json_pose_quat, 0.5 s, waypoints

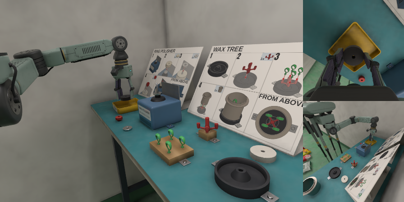R 724 258 69, -1 0 -100, 50 -87 0, 56. Camera 267 -550 305, 58 76 -29, 77 -62 -10
{"arm": {"position": [0.724, 0.258, 0.069], "rotation": [0.000, -0.967, -0.256, 0.003], "gripper": 0.056}}

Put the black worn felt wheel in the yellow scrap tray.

{"arm": {"position": [0.725, 0.255, 0.039], "gripper": 0.048}}
